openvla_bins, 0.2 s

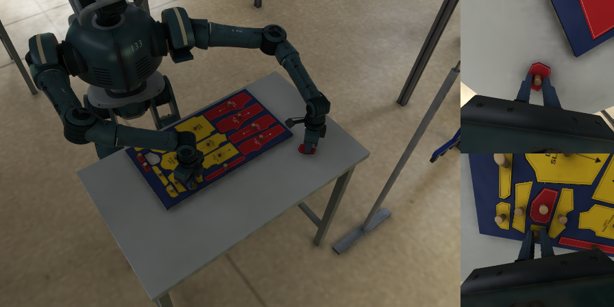R -132 97 1383, 0 60 80, 48 -70 53, 13. L 285 -26 1492, 0 60 80, 20 -78 59, 22. Base. Camera 1998, 0 -60 -80

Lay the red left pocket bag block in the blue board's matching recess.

128 130 130 128 128 128 0 128 129 128 128 128 128 4 128 128 128
